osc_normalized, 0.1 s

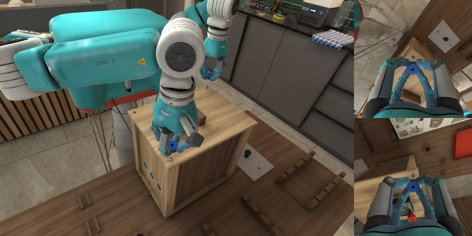R 535 -62 322, 0 -1 -100, -84 -55 0, 20, tips 0 -17 122, 18 0 123, 0 16 122, -16 0 122. L 329 206 321, 0 0 -100, 8 100 0, 21, tips 0 17 122, 18 0 122, 0 -17 122, -16 0 122. Base. Camera 769 -221 650, -61 43 -66, 52 85 7

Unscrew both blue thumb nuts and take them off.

[0.000, 0.000, 0.000, 0.000, 0.000, 0.000, 0.93, 0.000, 0.000, 0.000, 0.000, 0.000, 0.000, 0.000, 0.000, 0.000, 0.000, 0.000, 0.000, 0.006, 0.000, -0.002, 0.000, 0.001, -0.014, 0.92, 0.000, 0.000, 0.000, 0.000, 0.000, 0.000, 0.000, 0.000, 0.000, 0.000, 0.000, 0.006, 0.000, 0.000, 0.000]
